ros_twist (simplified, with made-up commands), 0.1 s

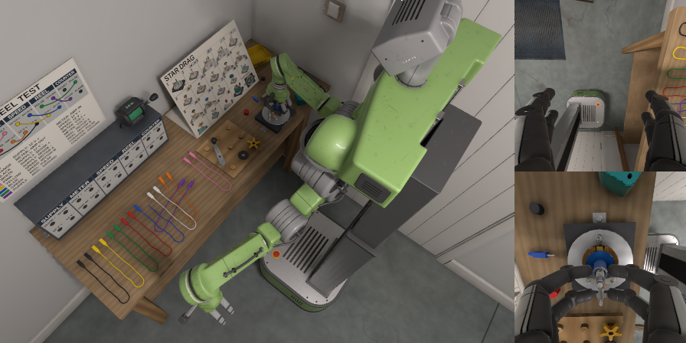R 464 -201 65, 0 0 -100, -100 -1 0, 19, tips 19 -17 130, 18 17 131, -18 17 131, -18 -17 130. L 151 567 190, 1 -1 -100, 100 0 1, 126, tips 18 74 147, 18 -74 147, -18 -74 147, -18 74 147. Base. Camera -26 639 1309, 26 -39 -88, -79 -62 4

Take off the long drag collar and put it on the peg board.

right_twist: {linear: {x: 0.000, y: 0.000, z: 0.000}, angular: {x: 0.00, y: 0.00, z: 0.00}}
right_gripper: {position: 0.012}
right_thumb: {thumb_x: 0.000, thumb_y: 0.000, thumb_z: 0.000}
right_index: {index_x: 0.000, index_y: 0.000, index_z: 0.000}
right_middle: {middle_x: 0.000, middle_y: 0.000, middle_z: 0.000}
right_ring: {ring_x: 0.000, ring_y: 0.000, ring_z: 0.000}
left_twist: {linear: {x: 0.000, y: 0.000, z: 0.000}, angular: {x: 0.00, y: 0.00, z: 0.00}}
left_gripper: {position: 0.126}
left_thumb: {thumb_x: 0.000, thumb_y: 0.000, thumb_z: 0.000}
left_index: {index_x: 0.000, index_y: 0.000, index_z: 0.000}
left_middle: {middle_x: 0.000, middle_y: 0.000, middle_z: 0.000}
left_ring: {ring_x: 0.000, ring_y: 0.000, ring_z: 0.000}
cmd_vel: {linear: {x: 0.000, y: 0.000}, angular: {z: 0.00}}
